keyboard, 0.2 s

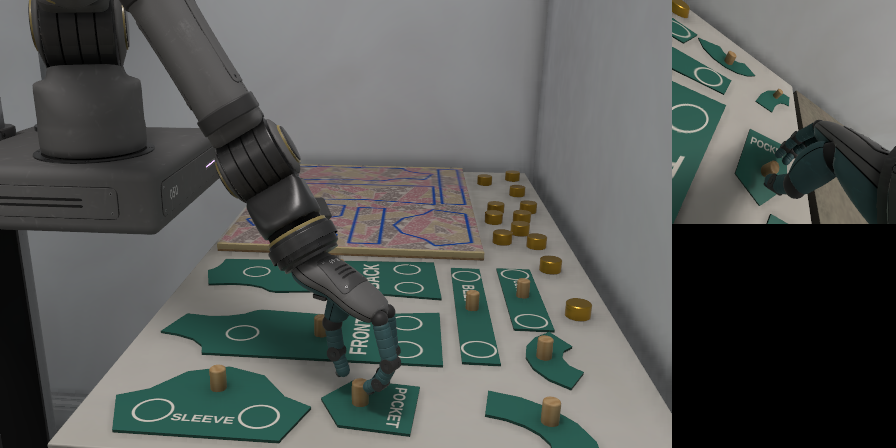R 21 330 572, 0 100 0, 80 0 -60, 24, tips 13 21 104, 17 57 106, 3 58 105. Base. Camera 365, 0 31 95, 100 0 0

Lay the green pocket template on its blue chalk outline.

> f9 x9 thumb 0 6 1 index 0 -7 -1 middle 0 -4 0
